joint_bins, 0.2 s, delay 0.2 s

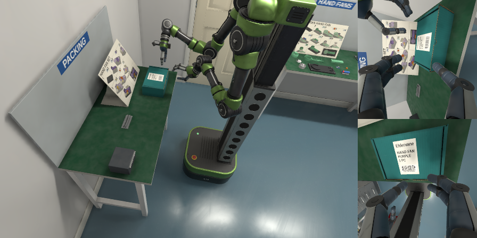R joints 9 13 98 56 -112 99, 528 -176 194, 1 21 -98, 6 -98 -21, 40, tips 0 -29 145, 12 29 147, -12 28 147. L joints -57 -13 120 -14 -87 48, 403 -66 195, 88 -18 -44, -45 -3 -89, 63, tips 0 41 145, 12 -39 146, -12 -39 147. Torso joints 722. Base. Camera 258 1045 1083, 5 -63 -78, -98 -18 8

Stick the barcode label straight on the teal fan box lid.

done
